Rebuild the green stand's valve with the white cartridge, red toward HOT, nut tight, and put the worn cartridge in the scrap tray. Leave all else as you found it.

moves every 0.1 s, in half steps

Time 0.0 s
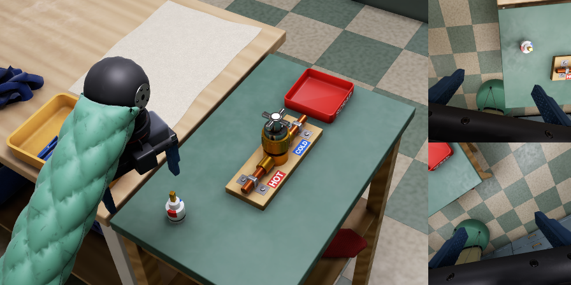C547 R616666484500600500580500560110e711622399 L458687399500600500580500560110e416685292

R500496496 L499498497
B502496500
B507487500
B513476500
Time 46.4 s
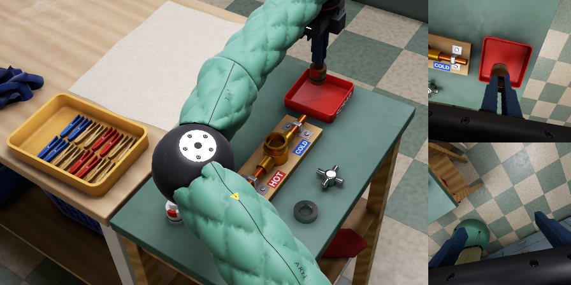C547 R633665522500600500580500560110e728621438 L541706496500600499557500582008e482656382

L510540516
L501518503
hold
L502496496
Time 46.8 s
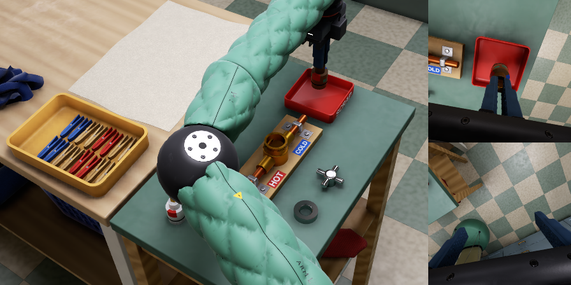C547 R633665522500600500580500560110e728621438 L542710497500600500557500582008e483659384

hold
hold
L497522496
L497544496
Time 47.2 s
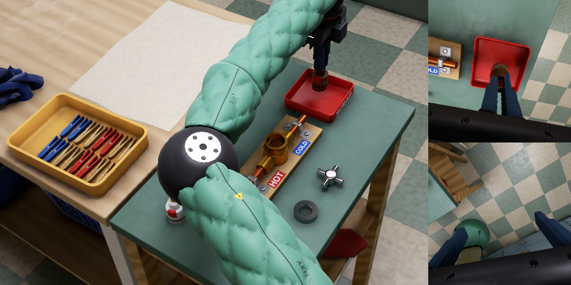C547 R633665522500600500580500560110e728621438 L542713497500600500557500582008e483660384

L499548497
L501534498
L502518496
L500504496
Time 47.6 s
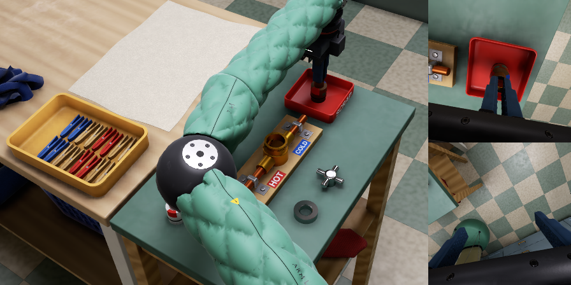C547 R633665522500600500580500560110e729621438 L542720497500600500557500582008e482665385

hold
hold
L499498497500500500528
hold
hold
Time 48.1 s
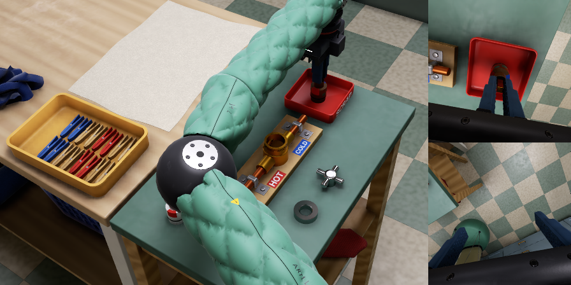C547 R633665522500600500580500560110e728621438 L542720497500600500557500582023e482665385

hold
hold
hold
L500492496
L500472496
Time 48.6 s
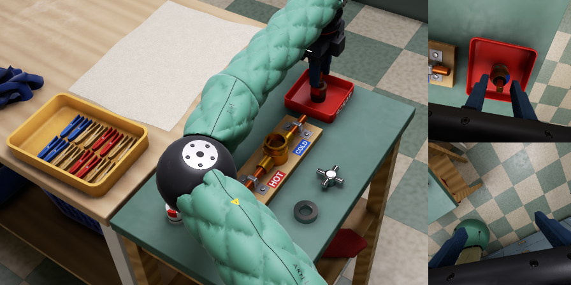C547 R633665522500600500580500560110e728621438 L542720497500600500557500582036e482665385

L497448494e515482506
L482434482500498500500e503472495
L467436464e483474480
L446458444500494500500e456490463
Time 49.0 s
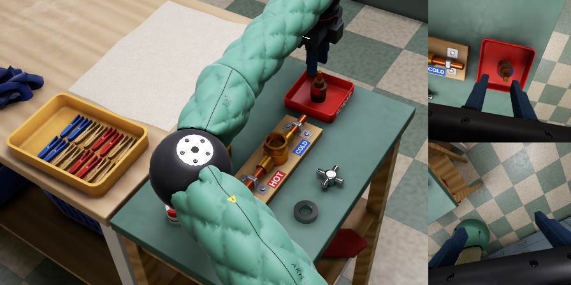C547 R633665522500600500580500560110e728621438 L539709494500600500557500582036e479658381

L431480430500492500500e438498450
L422494425500492500500e432506444
L421500422498492499500e432510440
L424502422498492499500e436510437
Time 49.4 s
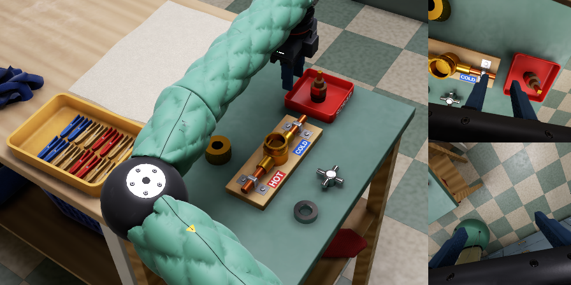C547 R633665522500600500580500560110e728621438 L524707479500600500552500585036e464657367

L422502421500492500500e436508433
L422500421500492500500e440510433
L420500420498492499500e442512429
L420502420498492499500e446514426
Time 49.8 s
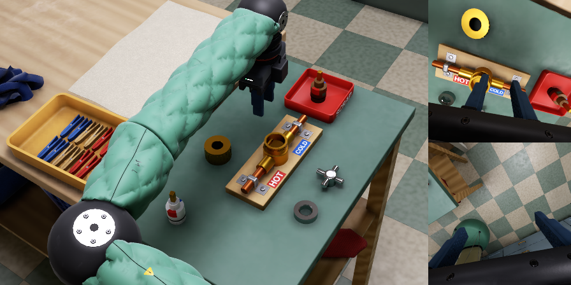C547 R633665522500600500580500560110e729621438 L508708462500600500547500588036e450657349

L424502422500492500500e451514429
L424500422500492500500e453514426
L422500421498492499500e456516425
L422500421498492499500e460516425
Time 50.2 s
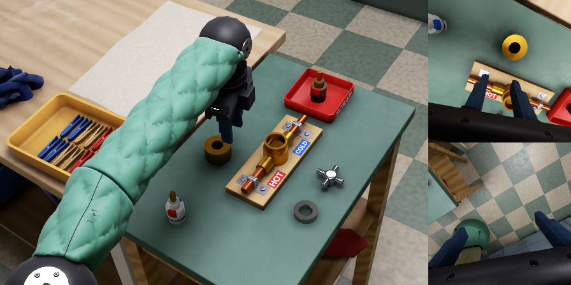C547 R633665522500600500580500560110e729622438 L492709446500600500542500591036e439659331

L422502421500492500500e464514422
L422502421500492500500e466514419
L423502423500492500500e470518423
L425500427499494502500e475518428
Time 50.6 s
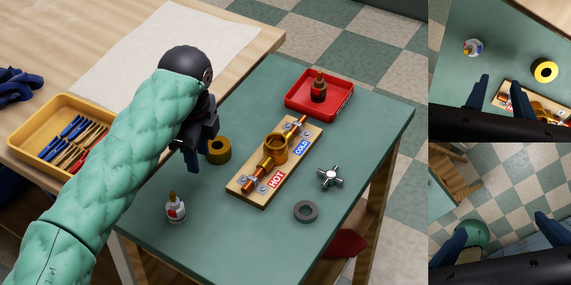C547 R633665522500600500580500560110e729622438 L475709430500600501536499593036e431661311

L437502435499494502500e481516438
L454508451e487516457
L469512468498496499500e492512476
L486510484e497510496
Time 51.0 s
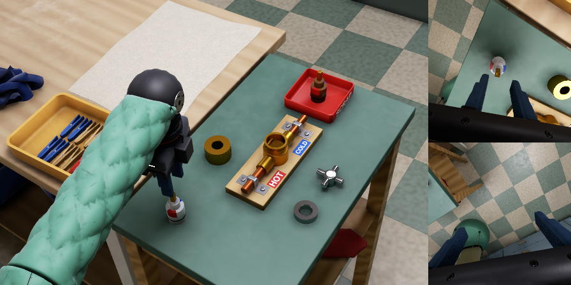C547 R633665522500600500580500560110e729622438 L465711420500600500533500594036e428664299

hold
hold
hold
L501516498
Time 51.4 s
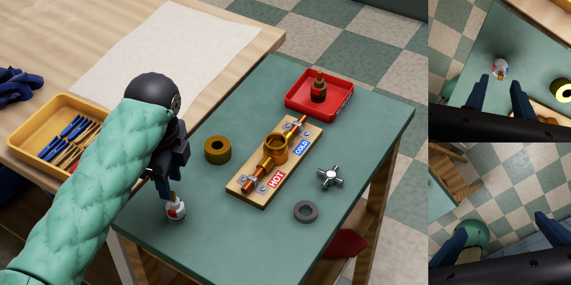C547 R633665522500600500580500560110e729622438 L465712419500600500533500594036e428664298

L500534500
L500542500
L499536497
L500522496
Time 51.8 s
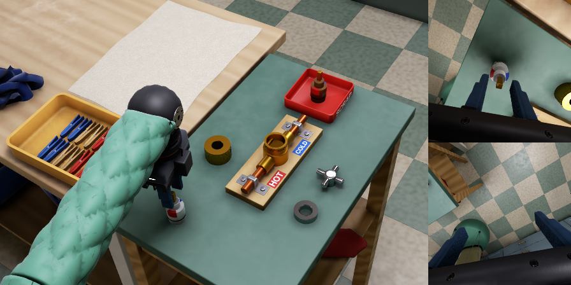C547 R633665522500600500580500560110e729622438 L465720420500600499533501594036e427668299

hold
hold
hold
L499496497500500500464
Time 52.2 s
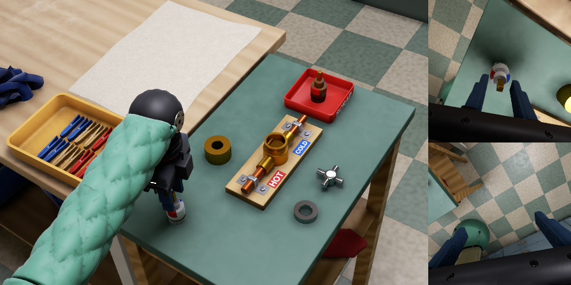C547 R633665522500600500580500560110e729622438 L465721419500600500533500594036e427668298

hold
hold
L501498498
hold
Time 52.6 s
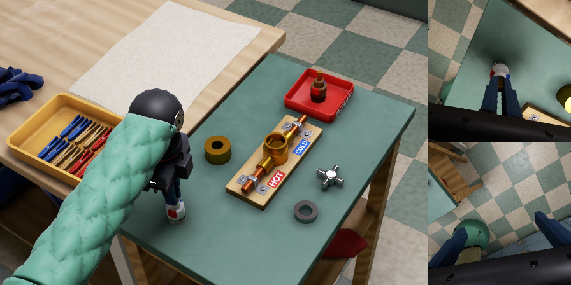C547 R633665522500600500580500560110e729622438 L465721419500600499533501594008e427668299

hold
L499494497
L503472499
L509448505502502501500e509476518
L534442520502506501500
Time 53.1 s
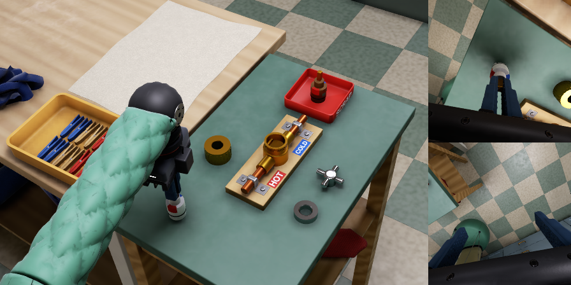C547 R633665522500600500580500560110e729622438 L466716420500600500533500594008e428666299

L561450534500510500500
L583462548500514500500
L590470556500514500500e530482590
L595476556501516498500e537476596
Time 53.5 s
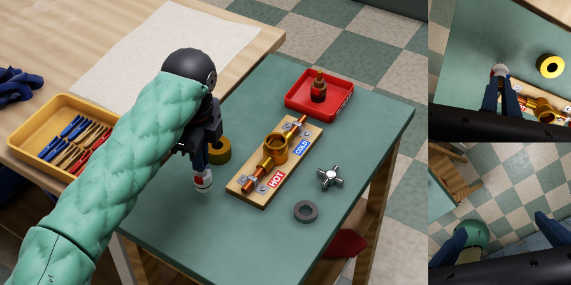C547 R633665522500600500580500560110e729622438 L481708430499600500541501591008e433660314

L596472557501516498500
L596472557500516500500
L593474555500514500500
L591474555503514499500e548488589
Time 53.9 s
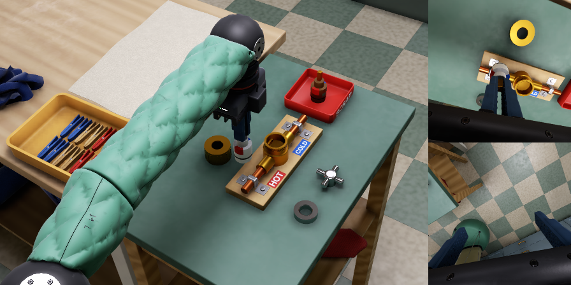C547 R633665522500600500580500560110e729622438 L501703443500600499551501586008e441656332

L583478548503514499500e549488582
L559488533500510500500e537496562
L535500519500506500500e524506544
L514504507
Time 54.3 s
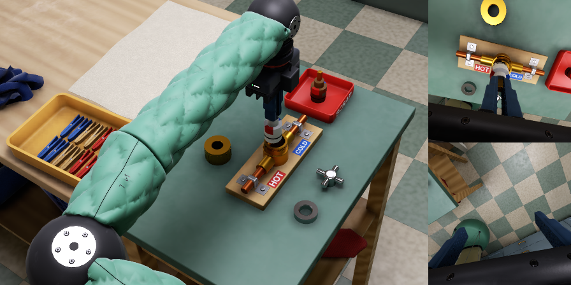C547 R633665522500600500580500560110e728621438 L514701451500600499558501582008e448653344

hold
hold
hold
L502508496
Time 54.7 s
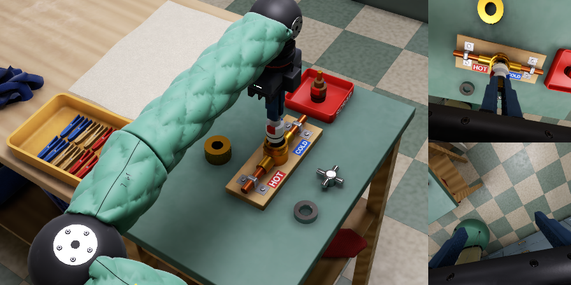C547 R633665522500600500580500560110e729621438 L515702452500600500558500582008e448653344

L501520498
L499526497
L497522496
L499520497
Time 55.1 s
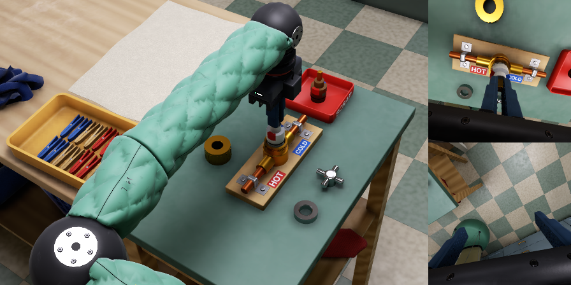C547 R633665522500600500580500560110e729621438 L515707452500600500558500582008e447656345

L499518497
L499512497
hold
hold
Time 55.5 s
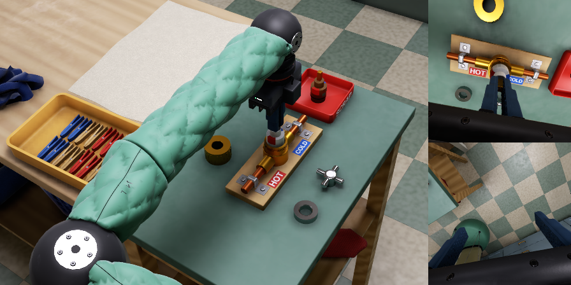C547 R633665522500600500580500560110e729621438 L515709452500600500558500582008e447658345

L499504497500500500540
L499504497500500500540
L499504497500500500540
L500498496500500500540
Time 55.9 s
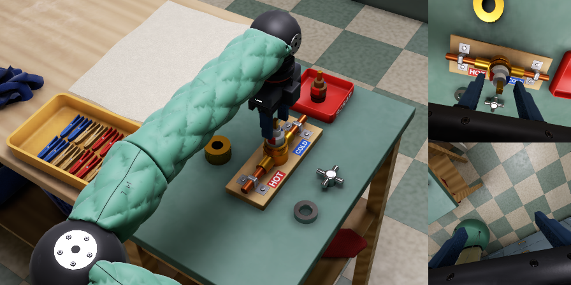C547 R633665522500600500580500560110e728621438 L515710452500600500558500582048e447658345

hold
hold
hold
hold
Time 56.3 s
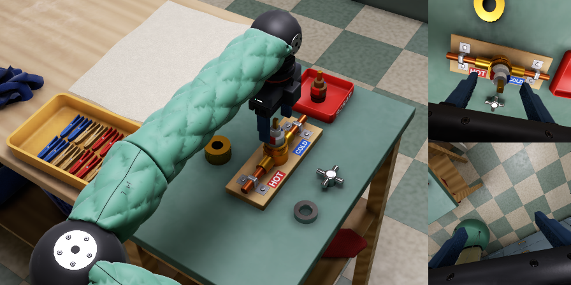C547 R633665522500600500580500560110e729621438 L515710452500600500558500582069e447658345

L496492500500492500500
L491484500500474500500e508490506
L476490503502456501500e504488500
L452508509502438501500e497500496
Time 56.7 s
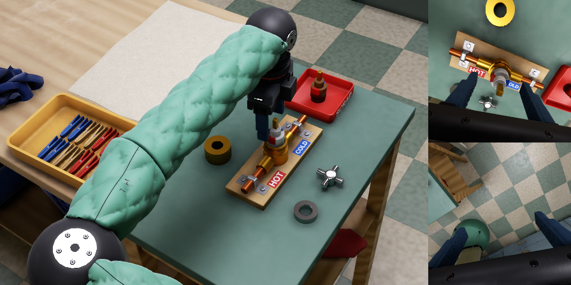C547 R633665522500600500580500560110e729622438 L511709453500600500538500593069e447656344

L432526514500424500500e492512494
L419538516500414500500e491518495
L414542518500410500500e491518495
L416540517502410501500e491520495
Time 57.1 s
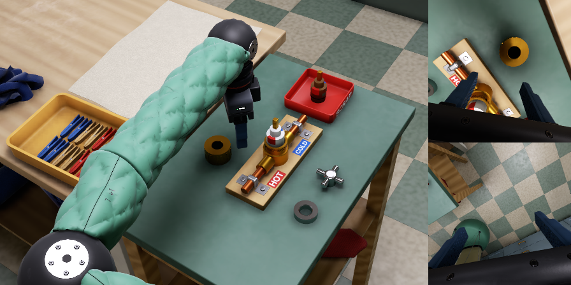C547 R633665522500600500580500560110e729621438 L494717457500600499476501597069e445657340

L430536513502424501500e496516500
L451532508502446501500
L473522504502468501500
L488510501
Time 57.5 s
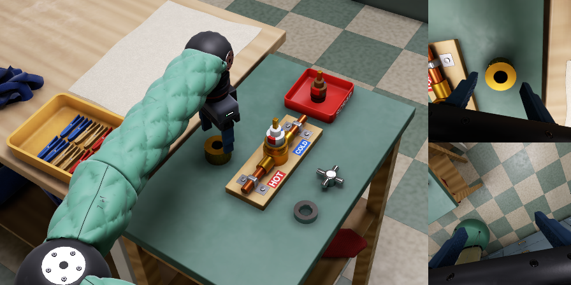C547 R633665522500600500580500560110e729622438 L485724459500600500444500583069e443659339

hold
hold
hold
L499518497
L499540497
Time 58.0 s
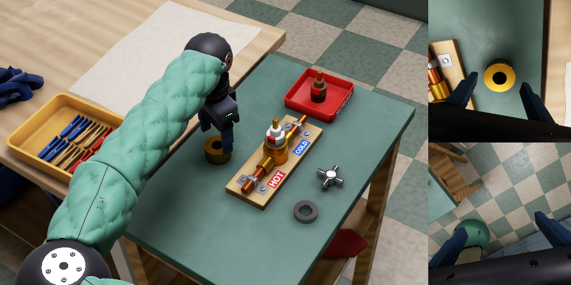C547 R633665522500600500580500560110e729622438 L485725459500600500444500583069e443660339

L499554497
L498546499500500500500
L499526497
L502506496
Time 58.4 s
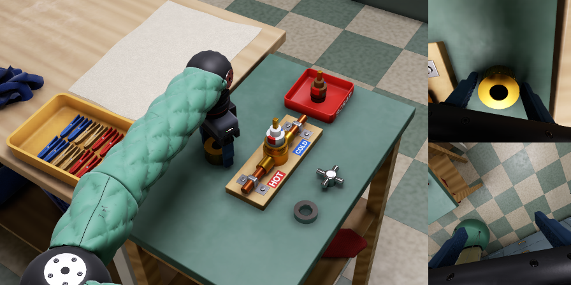C547 R633665522500600500580500560110e729622438 L485735459500600500444500583069e442665340

hold
hold
L499496497500500500460
L499498497500500500460
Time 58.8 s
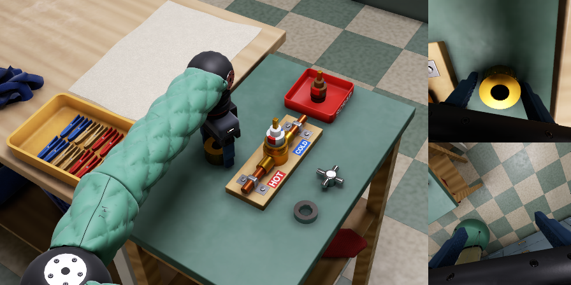C547 R633665522500600500580500560110e729622438 L485734459500600500444500583061e442665340

L499498497500500500460
L499498497500500500490
L499494497500500500490
L501472498500500500490e510488512
L502444496
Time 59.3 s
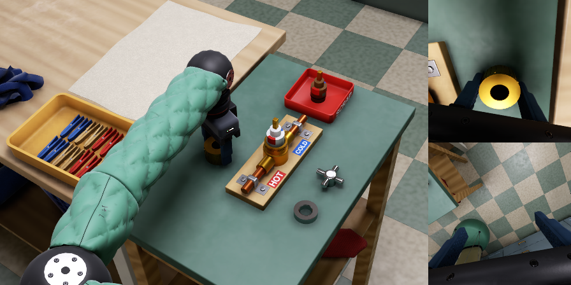C547 R633665522500600500580500560110e729622438 L485733459500600500444500583054e442664340

L510416494
L520398492500498500500
L537396490e521456511
L552402487500498500500e523454512
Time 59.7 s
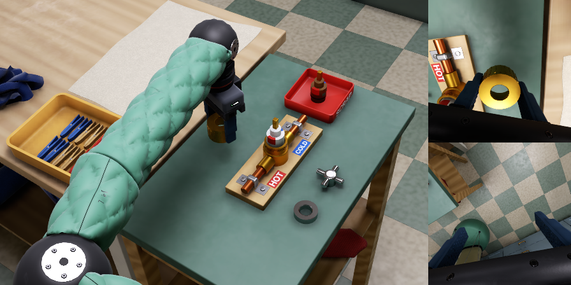C547 R633665522500600500580500560110e729622438 L489714458500600500444500583054e445655339

L569418480500498500500e525460517
L582432477e526466520
L587450476e525474525
L583466476500498500500e523482525
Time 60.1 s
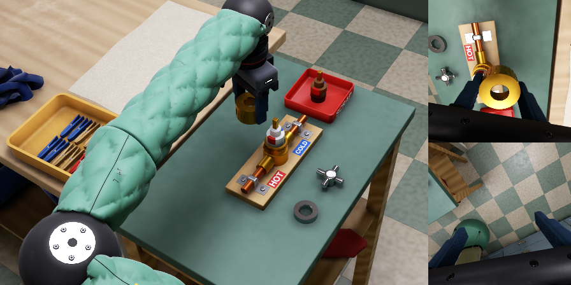C547 R633665522500600500580500560110e729622438 L505700454499600500443500582054e449646340

L562488481e517492523
L538502488
L514506494
L505500496
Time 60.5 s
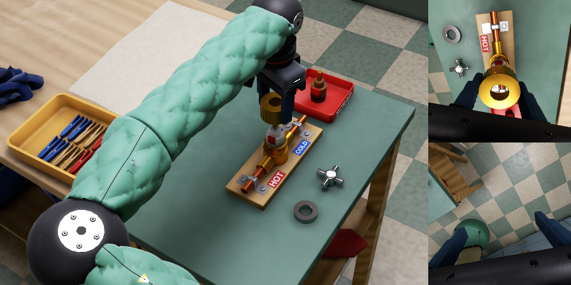C547 R633665522500600500580500560110e728621438 L515700452499600500442500582054e451644342

hold
hold
hold
hold
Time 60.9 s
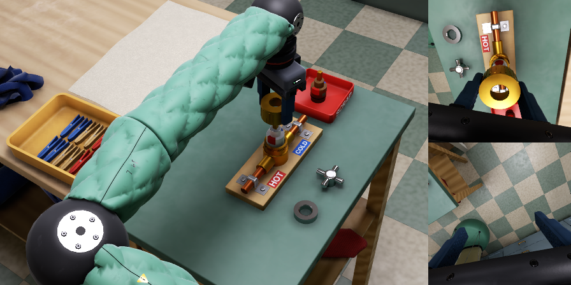C547 R633665522500600500580500560110e729622438 L515700452500600500442500582054e451644342

L499518497
L501542498
L499562497
L499562497e496534516
